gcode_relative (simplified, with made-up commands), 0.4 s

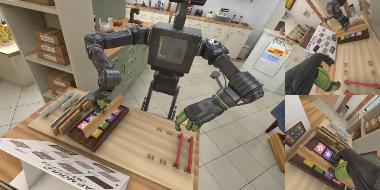R 529 -232 133, 1 23 -97, -15 -96 -23, 7, tips 15 36 124, 23 58 125, 6 58 125, -10 43 56, -22 42 51. L 557 156 249, 0 0 -100, -47 88 0, 60, tips 15 -9 125, 24 -84 125, 6 -84 126, -10 -40 66, -21 -39 59. Base. Camera 926 52 647, -75 -18 -64, -31 95 10

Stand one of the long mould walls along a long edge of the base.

T1 G91 G1 X3.5 Y24.0 Z-13.0 A4.1 B0.0 C-0.7 S0.0
T1 M100 (thumb) 1.0 0.4 0.0
T2 G91 G1 X-0.1 Y0.7 Z0.0 A0.0 B0.0 C0.0 S60.8
